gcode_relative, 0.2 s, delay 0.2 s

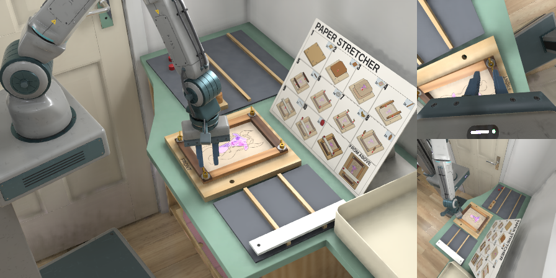R 352 -301 76, 0 0 -100, -88 47 0, 26. Base. Camera -226 -1227 1065, 41 65 -64, 81 -58 -7

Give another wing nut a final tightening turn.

G91 G1 X28.6 Y13.7 Z0.0 A0.1 B0.2 C22.8 S26.4
